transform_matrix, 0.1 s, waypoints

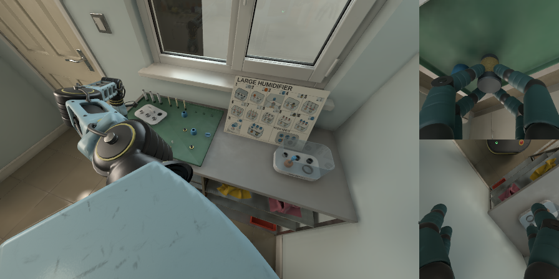R 431 -197 347, 0 0 -100, 0 100 0, 112, tips 19 -66 131, 19 66 131, -19 66 131, -19 -66 131. L 27 778 62, -26 1 -97, -3 -100 0, 10, tips 19 13 130, 19 -13 131, -19 -12 130, -19 12 131. Base. Head 54 52. Camera 96 63 619, 36 50 -79, 81 -59 0
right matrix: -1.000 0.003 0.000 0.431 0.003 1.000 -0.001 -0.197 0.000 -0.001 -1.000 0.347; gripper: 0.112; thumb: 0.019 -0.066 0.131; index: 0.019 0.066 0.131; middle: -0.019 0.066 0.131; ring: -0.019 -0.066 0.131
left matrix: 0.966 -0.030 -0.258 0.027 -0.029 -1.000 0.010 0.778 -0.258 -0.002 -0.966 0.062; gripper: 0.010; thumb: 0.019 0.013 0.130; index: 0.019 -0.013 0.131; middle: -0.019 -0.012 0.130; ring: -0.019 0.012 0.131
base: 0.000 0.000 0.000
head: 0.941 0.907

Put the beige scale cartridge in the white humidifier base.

right matrix: -1.000 0.003 0.001 0.431 0.003 1.000 0.001 -0.197 -0.001 0.001 -1.000 0.348
left matrix: 0.965 -0.022 -0.262 0.041 -0.023 -1.000 0.002 0.780 -0.262 0.004 -0.965 0.121; gripper: 0.000; thumb: 0.018 0.010 0.129; index: 0.019 -0.004 0.128; middle: -0.019 -0.005 0.127; ring: -0.019 0.003 0.128
head: 0.938 0.907
